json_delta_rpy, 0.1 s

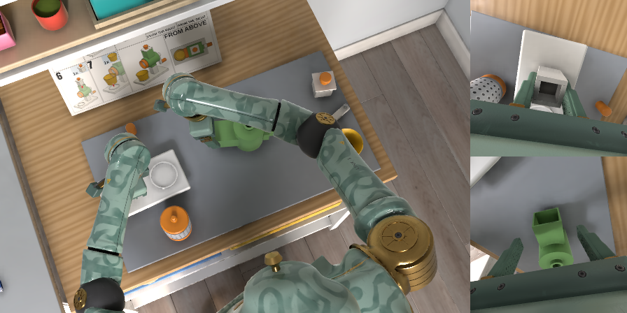R 518 -194 973, -14 -21 -97, 85 -53 -1, 87. L 522 55 958, 4 18 -98, 98 -21 0, 38. Base. Camera 109 57 2292, 23 -18 -96, -61 -79 0

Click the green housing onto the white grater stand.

{"right": {"position": {"x": -1.1, "y": 0.4, "z": 0.2}}, "left": {"grip": 0.00}}
